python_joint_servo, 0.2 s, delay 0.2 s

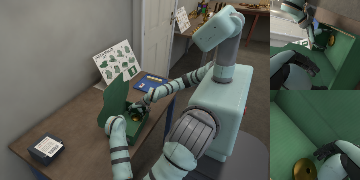R joints 41 34 -59 114 44 -97 94, 436 -64 30, 0 0 -100, 99 17 0, 71, tips 12 -3 104, 18 81 106, 3 81 105. L joints 16 39 -16 130 73 -77 -21, 422 145 129, 50 -4 -87, -17 97 -14, 31, tips 12 -18 104, 17 -61 106, 4 -61 105. Torso joints 256. Base. Camera -1 616 804, 44 -68 -58, -84 -55 0
right.servo_j([0.724, 0.598, -1.023, 1.988, 0.763, -1.698, 1.649])
right.gripper.move(0.071)
right.move_thumb(0.012, -0.003, 0.104)
right.move_index(0.018, 0.081, 0.106)
right.move_middle(0.003, 0.081, 0.105)
left.servo_j([0.272, 0.681, -0.283, 2.270, 1.281, -1.349, -0.367])
left.gripper.move(0.031)
left.move_thumb(0.012, -0.018, 0.104)
left.move_index(0.017, -0.061, 0.106)
left.move_middle(0.004, -0.061, 0.105)
torso.move(0.256)
base.move(0.000, 0.000, 0.000)

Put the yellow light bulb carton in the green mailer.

right.servo_j([0.802, 0.631, -0.906, 2.128, 1.018, -1.963, 1.768])
right.gripper.move(0.072)
left.servo_j([0.273, 0.682, -0.283, 2.271, 1.281, -1.350, -0.365])
left.move_thumb(0.012, -0.017, 0.104)
